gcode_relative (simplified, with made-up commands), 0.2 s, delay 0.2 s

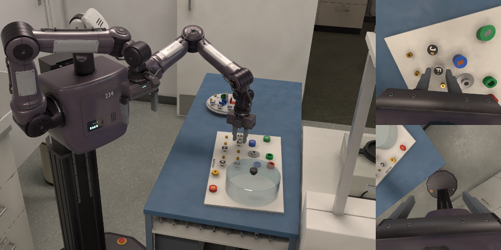R 305 37 1217, 0 0 -100, 0 -100 0, 110. L 351 528 922, 0 0 -100, 95 30 0, 34. Base. Camera 1333 -785 1952, -60 61 -51, 71 71 1

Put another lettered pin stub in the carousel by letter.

T2 G91 G1 X0.3 Y0.1 Z-4.2
